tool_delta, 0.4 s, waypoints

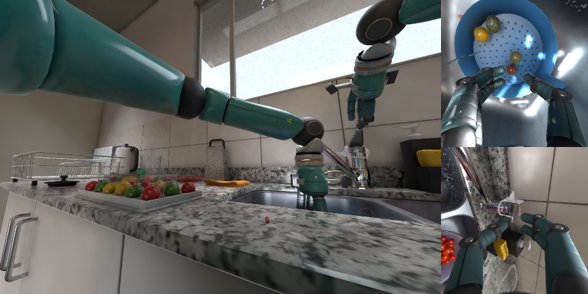R 401 -145 409, 40 57 72, 28 -82 49, 21, tips 0 -20 145, 12 19 147, -12 19 147. L 209 141 350, 0 100 0, -17 0 -99, 31, tips 0 24 146, 12 -23 147, -12 -24 147. Base. Head 29 -9. Camera 227, 0 -15 99, 100 0 0

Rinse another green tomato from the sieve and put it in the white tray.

R500500500500500500501t500500500i500500500m500500500 L520502535500500500501t500500500i500500500m500500500
